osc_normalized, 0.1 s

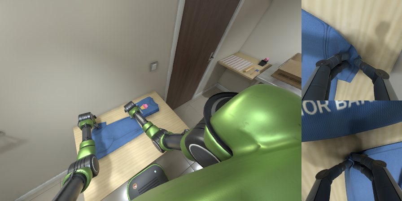R 621 -129 876, -5 0 -100, -100 4 5, 0, tips 0 -7 142, 12 8 144, -12 8 144. L 688 187 878, -6 0 -100, 99 9 -6, 9, tips 0 13 145, 12 -13 146, -12 -13 147. Base. Camera 99 -38 1737, 54 -32 -78, -50 -86 0

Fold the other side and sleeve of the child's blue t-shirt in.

[-0.006, 0.000, -0.002, 0.006, 0.017, 0.000, 1.00, 0.000, 0.040, -0.027, 0.000, -0.034, -0.019, 0.000, -0.036, -0.019, -0.007, -0.005, 0.000, 0.002, 0.019, 0.000, 1.00, 0.000, -0.056, -0.030, 0.000, 0.046, -0.026, 0.000, 0.047, -0.025, 0.000, 0.000, 0.000]
